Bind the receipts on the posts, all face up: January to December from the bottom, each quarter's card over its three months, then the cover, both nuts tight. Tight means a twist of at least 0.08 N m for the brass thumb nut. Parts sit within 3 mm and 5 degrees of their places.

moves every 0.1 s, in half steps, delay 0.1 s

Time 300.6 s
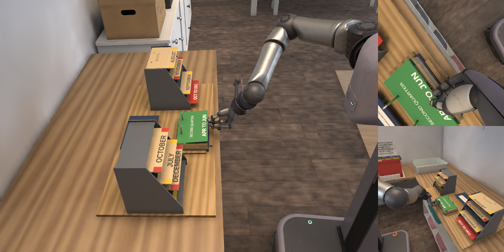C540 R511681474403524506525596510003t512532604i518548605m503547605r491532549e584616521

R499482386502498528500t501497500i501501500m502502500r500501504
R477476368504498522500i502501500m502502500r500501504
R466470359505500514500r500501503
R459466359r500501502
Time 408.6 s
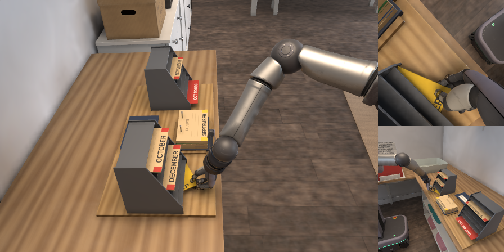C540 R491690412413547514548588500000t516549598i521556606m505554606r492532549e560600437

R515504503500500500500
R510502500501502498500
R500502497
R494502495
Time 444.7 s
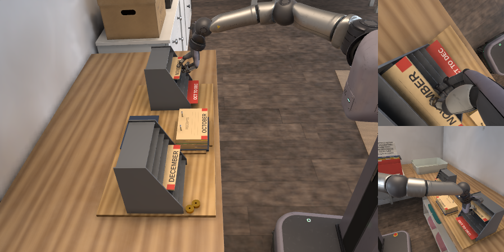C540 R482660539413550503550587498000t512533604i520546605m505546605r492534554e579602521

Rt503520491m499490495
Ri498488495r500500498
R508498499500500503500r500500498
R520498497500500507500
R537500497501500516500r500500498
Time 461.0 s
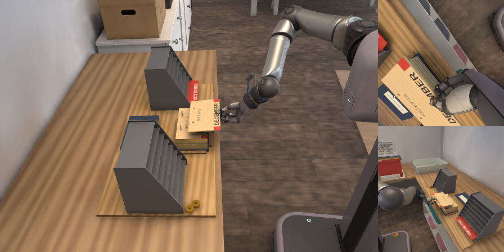C540 R516673474401512502512599501000t513533604i520545605m506544605r492532549e588611527

R444504502
R461506499
R476508500
R487508498
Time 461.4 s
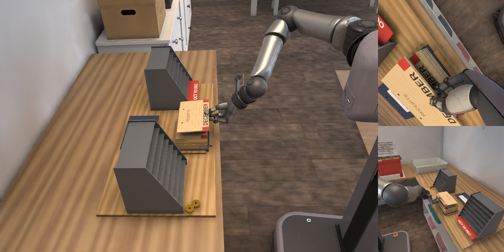C540 R507674474401512502512599501000t513533604i520545605m506544605r492532549e583610525

R494508498
R498506499501500496500
R501506498500500493500
R501502498500500493500
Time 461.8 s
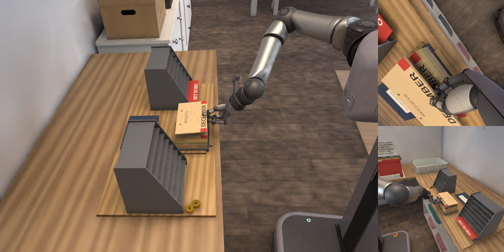C540 R506675474401512502512599501000t513533604i520545605m506544605r492532549e582610524

hold
hold
hold
hold
R498498499500500490500
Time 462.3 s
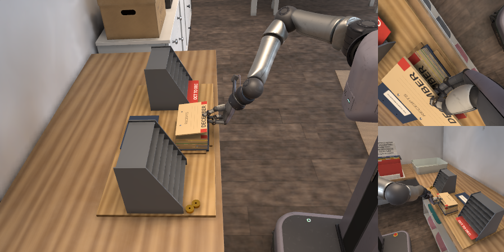C540 R506676474401515502515599501000t513533604i520545605m506544605r492532549e581609523

R498498499500500480500e494490495
R497498498
R500498497499500487500
hold
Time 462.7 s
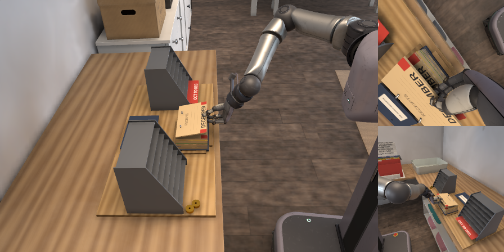C540 R506676474403523502523597501000t513533604i520545605m506544605r492532549e581608523

hold
hold
hold
R504498498t501511496i499496498m499496498
R511496498t500499500i500499500m500499500
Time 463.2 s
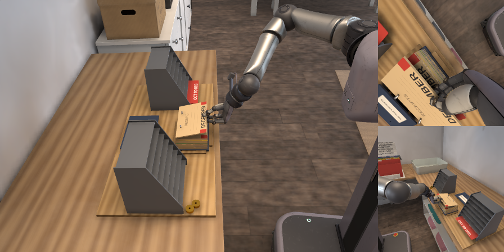C540 R506676474403525502525597501000t513533604i520545605m506544605r492532549e581608523

R527494497t500499500i500502500m500501500
R542490500500502497500t500498500i500503500m500503500
R550488509500506490500t500497500i500504500m500504500
R548488522500512480500
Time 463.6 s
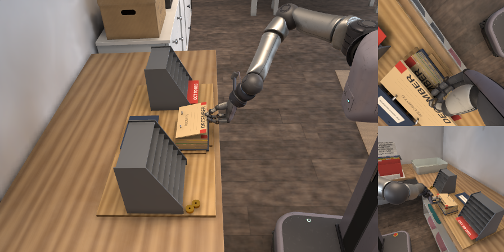C540 R510675474403525502525597501004t512530605i520547605m506547605r492532549e582608524

R536490539497518470500i500502500m500503500r500501503
R523494554496520465500i500502500r500501504
R515502578495522466500r500501505
R511510601495520472500m499501500
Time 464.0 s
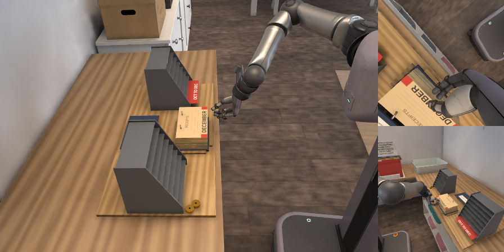C540 R515674481409540510540592496009t512528605i520550605m506550605r492533552e586604527

R509518620496518482500r500501502
R508522629497514490500r500501501
R506528632499510494500
R502528634
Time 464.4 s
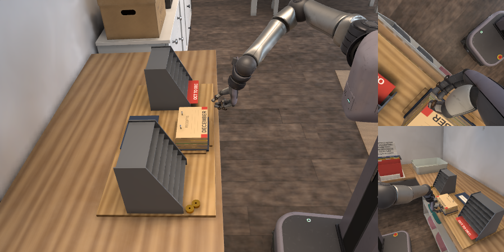C540 R517678500415549517548587490010t512528605i520551605m505551605r492534555e594603531

R495530634500498500500
R486532633500492503500
R473534626500484503500
R461534615502478504500
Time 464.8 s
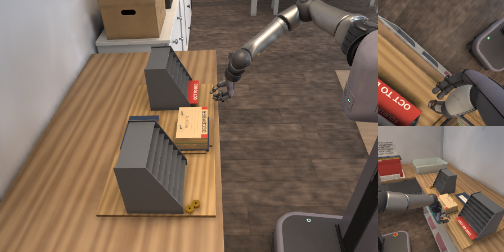C540 R515683521415550516549587490010t512528605i520551605m505551605r492534555e601605534

R451532593502478501500
R445528569503480500500
R450522543501486498500
R460516525501490498500
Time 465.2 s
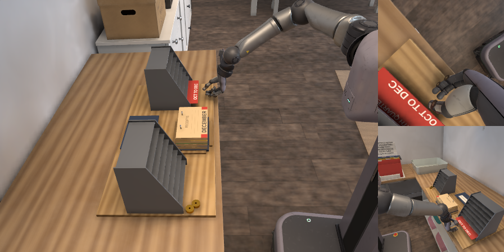C540 R507688536413549507549587496010t512528605i520551605m505551605r492534555e597607532

R475508511
hold
R496500499500498500500
hold
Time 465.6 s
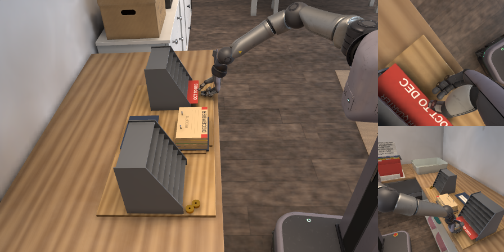C540 R503690538413550504550587498010t512528605i520551605m505551605r492534555e592609530

hold
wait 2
R493498500
R484498501
R474498501
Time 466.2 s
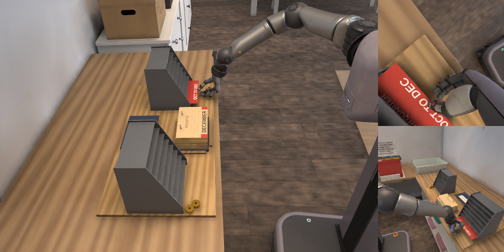C540 R503690538413550503550587498010t512528605i520551605m505551605r492534555e591609529

R474498501
R481498499
hold
hold
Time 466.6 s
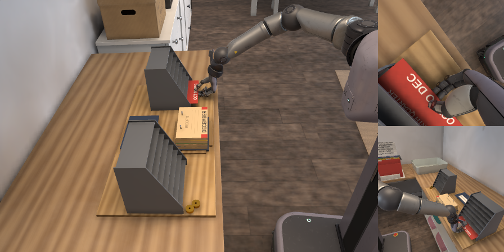C540 R499690539413550503550587498010t512528605i520551605m505551605r492534555e588610528

hold
Rt500505500i500497500m500496500
Rt500506500i500496500
Rt500506500i500496500m500496500
Rt500506500i500496500m500495500
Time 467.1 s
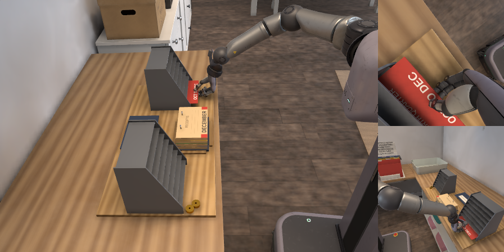C540 R498690539413550503550587498004t513531605i520549605m505548605r492534555e588610527

Rt500500499i500495500m500495500
Rt501506498i499498499m500498499
Rt502515494i498495498m500496497r500500498
Rt503524490i498493496m499493495
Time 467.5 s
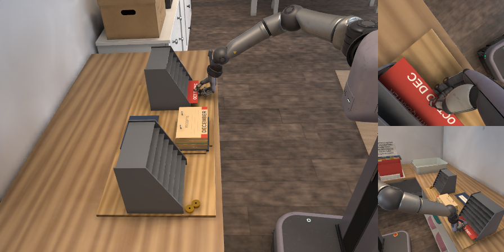C540 R498690539413550503550587498001t512532605i520545606m505545606r492534555e588610527

Rt503523489i498490495m499491494r500500497
Rm499490494
Rt502521490r500500498
R513498499502500504500t502520491r500500498
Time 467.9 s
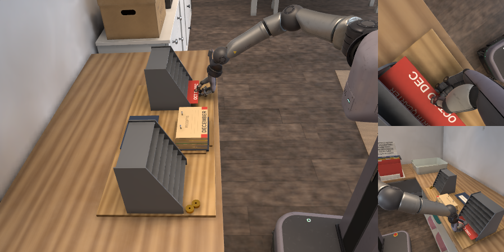C540 R498690539413550503550587498000t513536604i520546605m505546605r492534552e588610527

R526498499502500511500r500500498
R546496498502500518500
R565496495501500526500r500500498
R588494494501500536500
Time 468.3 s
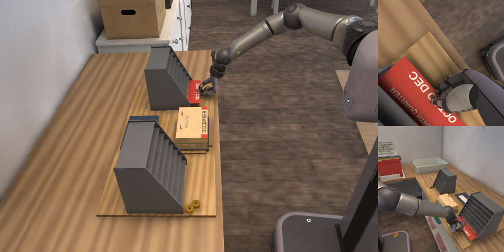C540 R501690539411546504546589499000t513536604i521546605m505546605r492534550e592609530

R609492490502500541500
R627492485501500540500r500501499
R631486476500498534500
R607462454500498527500
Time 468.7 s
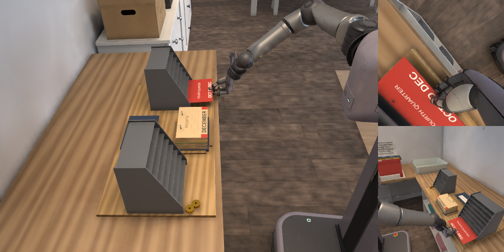C540 R517689539404528505528596500000t513536604i520545605m505546604r492534548e611609536

R573436429500498520500
R530422403t503521490r500501499
R501426385501500508500
R484442372
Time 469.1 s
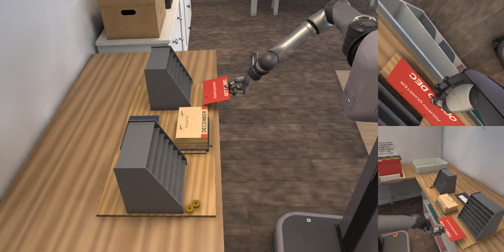C540 R531681530401516504516599499000t513536604i520545604m505545604r492535548e630610536

R478462363501500506500
R477480358
R476492355501498506500e398508498
R478500353
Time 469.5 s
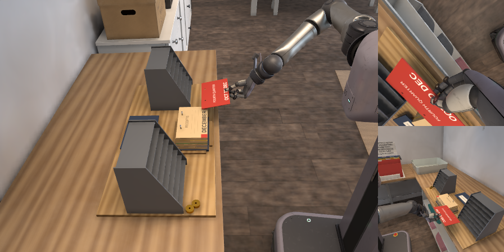C540 R528674509401513504513599500000t513536604i520545604m505545604r492536547e624609537

R479504354499500504500
R483502367
R487500382
R491500407
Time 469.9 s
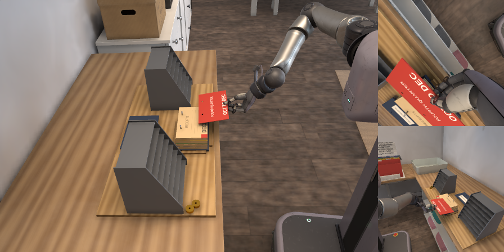C540 R525674487401511504511599500000t513536604i520545604m505545604r492536547e605612534

R494498429
R497498456
hold
hold
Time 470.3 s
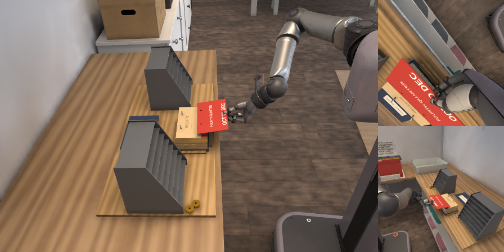C540 R524674474401511504511599500000t513536604i520545604m505545604r492536547e593614530

hold
hold
Rm500492497r500498501
hold
Rr500498501
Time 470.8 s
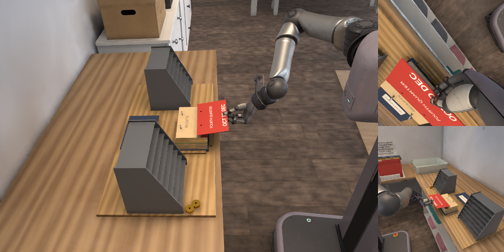C540 R524674473401511504511599500000t513536604i520545604m505545604r492536547e592614529

Rm498491496r500498501
Ri497491497r500498501
hold
hold
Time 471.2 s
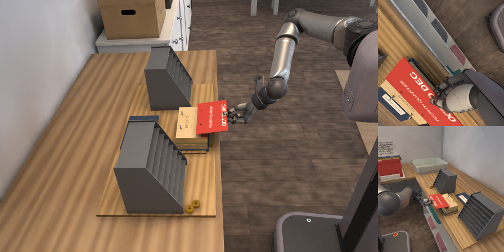C540 R524674473401511504511599500000t513535604i520545604m504545604r492532549e592614529

hold
hold
R474492501508502503500
R447488501515506506500
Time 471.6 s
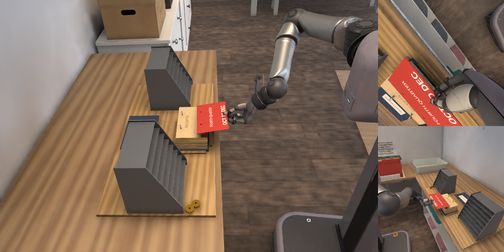C540 R524674473401511504511599500000t513535604i519545605m504544604r492532549e592614529

R427488502515506506500
R423496501
R430500501
R442504502502500501500
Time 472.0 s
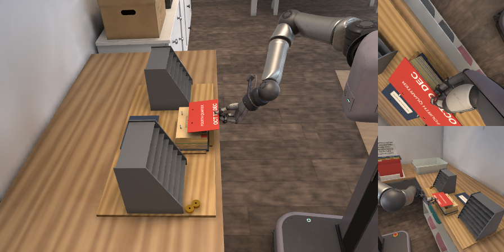C540 R515673474401508507508599506000t513535604i519545605m504544604r492532549e585614526

R458506500
R474508498
R487508498
R494508498
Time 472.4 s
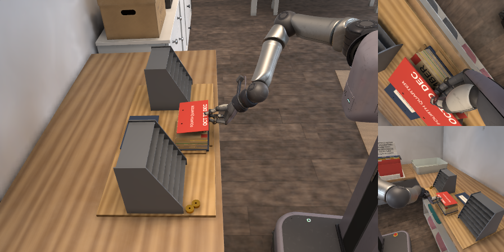C540 R507674474401507507508599507000t513535604i519545605m504544604r492532549e581614523

R498506499500500497500
R498504499500500493500
hold
R501498498
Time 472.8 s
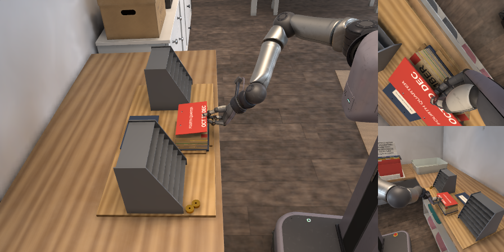C540 R506675474401508507509599507000t513535604i519545605m504544604r492532549e581614522

R501498498
hold
hold
R500498497500500490500
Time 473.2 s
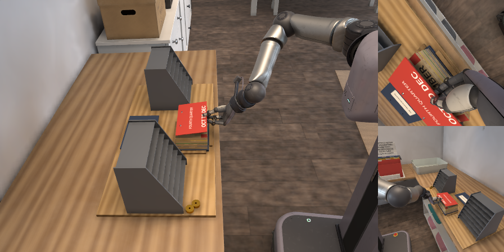C540 R506675474401510507511599507000t513535604i519545605m504544604r492532549e580613522

R500496497500500483500
hold
R500496497500500490500
R500498497501500496500
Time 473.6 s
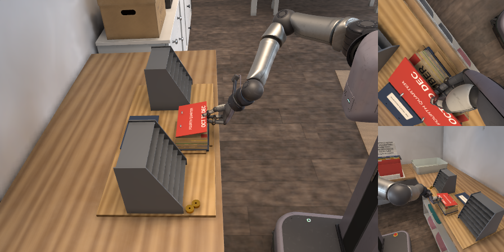C540 R506675474402517507518598507000t513535604i519545605m504544604r492532549e580612522

hold
hold
hold
R504498498t501511496i499495498m500496498
R511496498t501500500i500499500m500499500
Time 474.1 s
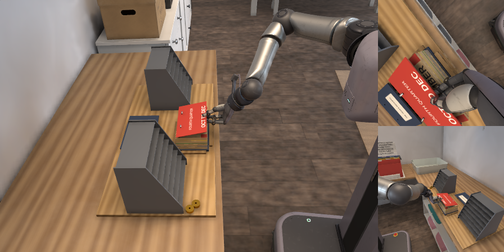C540 R506675474402519507519598507000t513535604i519545605m504544604r492532549e579611522

R525496496t500499500i500502500m500502500
R540492492t500498500i500503500m500503500
R557488479500500497500t500497500i500504500m500504500e516502512
R566482459497500490500t500491499i500508500m500508500r500500502e508502506
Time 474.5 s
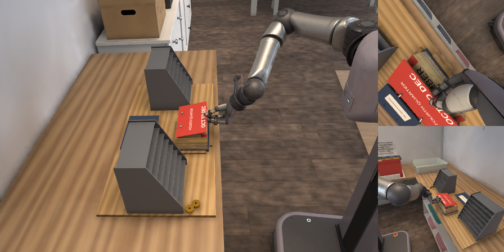C540 R508675474402518507519598507001t513533605i519547605m504546605r492532549e580611523

R564478432494500484500i500506500m501506500r500501504
R558474409494500478500t500494500i501504500m501504501
R552472394492500474500r500501504
R545470387492500474500m501501500r500501503
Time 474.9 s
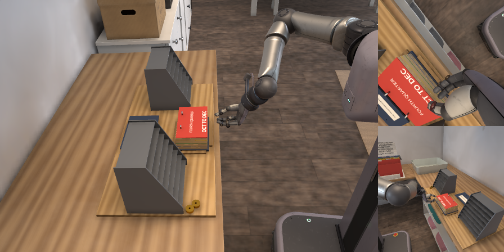C540 R517672468403524507524597505015t513526604i519554605m504553605r492532552e579611522

R541470389492500474500
R537472394492498474500
R532476407492498477500
R525482424494498481500
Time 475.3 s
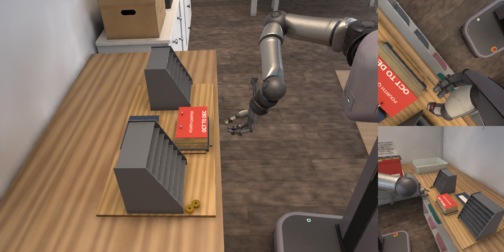C540 R526668449408539505539592501018t513524605i520554605m505554605r492533555e569609512

R516488450497500488500
hold
hold
hold
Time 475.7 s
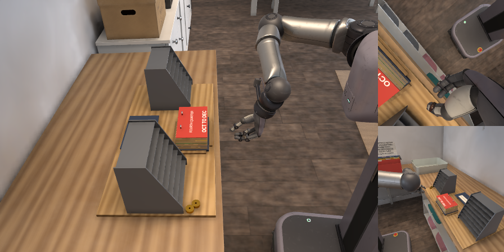C540 R529666439412547504547588499018t513524605i520554605m505554605r492534555e564608506

hold
B502497500
B510489500
B520478500
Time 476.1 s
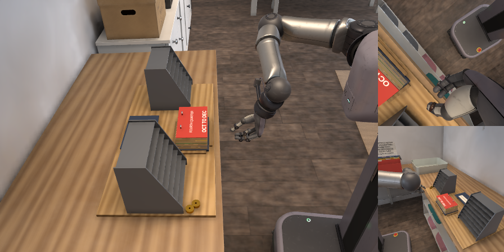C540 R529666439412547504547588499018t513524605i520554605m505554605r492534555e564608506

B530467500
B536459500
B540454500
B539455500
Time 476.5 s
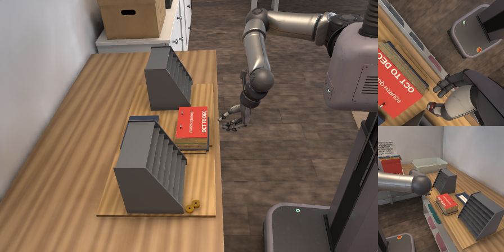C540 R518666455412547504547588498018t513524605i520554605m505554605r492534555e555608519

B536459500
B529467500
B520477500
B510489499
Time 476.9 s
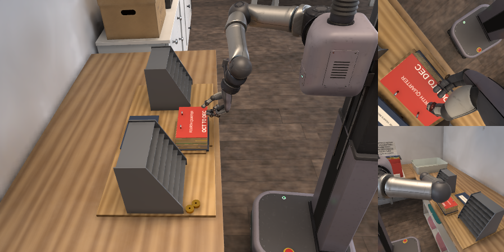C540 R506666474412547504547588498018t513524605i520554605m505554605r492534555e543608538

hold
hold
hold
hold
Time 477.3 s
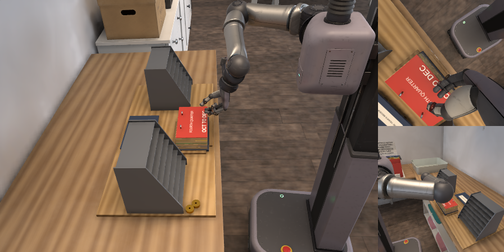C540 R506666474412547504547588498018t513524605i520554605m505554605r492534555e541608541

hold
hold
hold
R478498499500500497500
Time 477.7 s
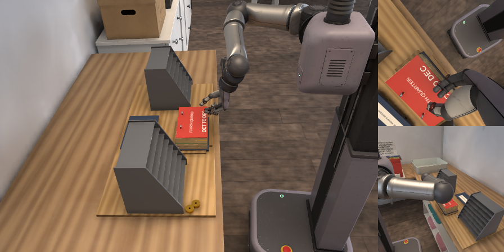C540 R506666475412547504547588498018t513524605i520554605m505554605r492534555e541608542

R453496500500500493500
R422496503499500487500
R399494504498500482500
R380494505498500479500
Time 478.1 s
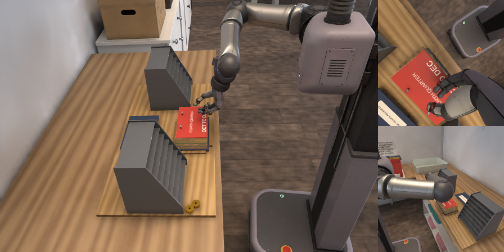C540 R498666475414551504551586498018t513524605i520554605m505554605r492534555e540608541

R370496505498500479500
R363504505498500476500
R366516505498500476500
R376540504497500473500
